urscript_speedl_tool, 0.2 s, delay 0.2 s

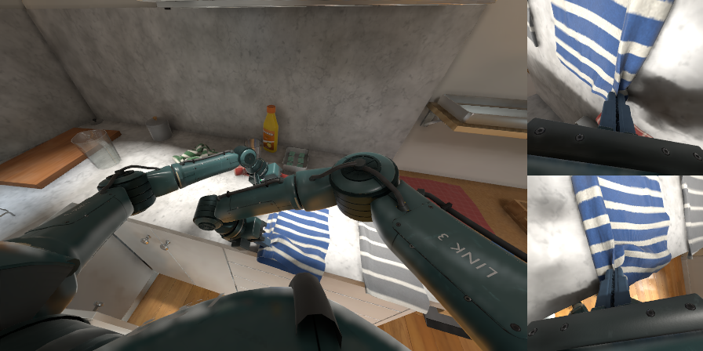R 4 488 250, 58 81 8, 80 -55 -24, 2. L 61 490 468, 58 81 11, -80 55 23, 2. Base. Head 12 42. Camera 1431, 0 67 74, 100 0 0

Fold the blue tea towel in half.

speedl(in_tool([0.007, -0.024, -0.014, 0.07, -0.08, 0.02]), a=5) # right
rq_move(247) # right
speedl(in_tool([-0.001, 0.023, -0.014, 0.04, -0.01, 0.00]), a=5) # left
rq_move(247) # left
set_base([0.000, 0.000, 0.00])
set_head([0.00, 0.00])
